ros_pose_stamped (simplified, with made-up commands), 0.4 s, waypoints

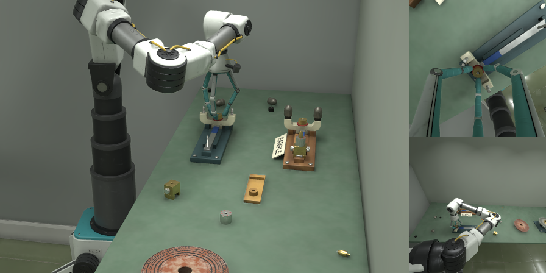R 392 -153 68, 0 0 -100, -95 -30 0, 30, tips 0 -21 199, 19 11 199, -17 12 199. Base. Camera 481 -2004 795, -6 91 -40, 100 7 -1
pose: {position: {x: 0.3923, y: -0.1531, z: 0.0677}, orientation: {x: 0.806, y: -0.592, z: 0.002, w: 0.002}}
gripper: {position: 0.0300}
thumb: {thumb_x: 0.0000, thumb_y: -0.0213, thumb_z: 0.1986}
index: {index_x: 0.0194, index_y: 0.0105, index_z: 0.1991}
middle: {middle_x: -0.0171, middle_y: 0.0117, middle_z: 0.1992}
base: {forward: 0.0000, left: 0.0000, turn_left: 0.000}

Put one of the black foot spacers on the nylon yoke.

pose: {position: {x: 0.3922, y: -0.1528, z: 0.0749}, orientation: {x: 0.805, y: -0.593, z: 0.002, w: 0.002}}
gripper: {position: 0.0333}
thumb: {thumb_x: 0.0000, thumb_y: -0.0224, thumb_z: 0.1991}
index: {index_x: 0.0195, index_y: 0.0107, index_z: 0.1990}
middle: {middle_x: -0.0200, middle_y: 0.0116, middle_z: 0.1992}
